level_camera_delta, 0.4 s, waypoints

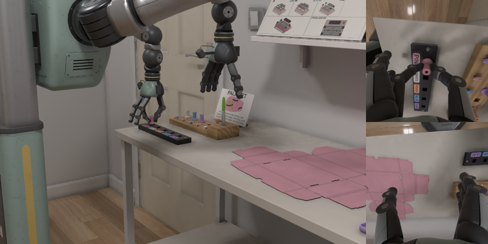R 122 240 1433, 0 100 0, -57 0 82, 126, tips 0 -75 145, 23 74 147, 0 74 147, -23 74 147. L -122 403 1769, -3 100 -2, 84 4 55, 9, tips 0 14 145, 23 -79 145, 0 -13 147, -23 -79 145. Base. Camera 448, 0 23 97, 100 1 0

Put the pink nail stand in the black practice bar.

R500500500t500500500i500500500m500500500r500500500 L500516499500500500491t500492497i500500500m500513494r500500500 B500500500
